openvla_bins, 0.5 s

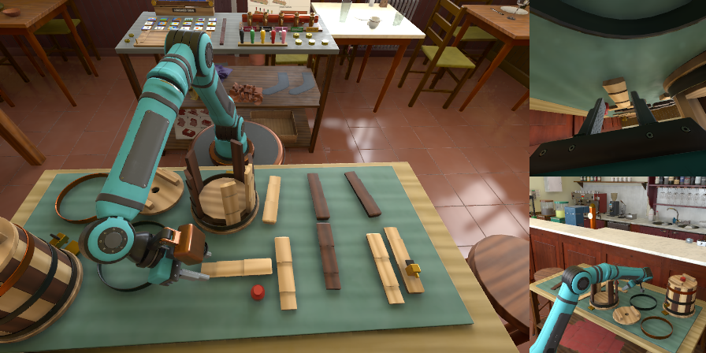R -148 219 609, 70 43 57, -5 -77 64, 46. Base. Camera 661, 3 -64 -76

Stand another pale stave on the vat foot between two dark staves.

128 134 136 128 128 128 106 128 128 128
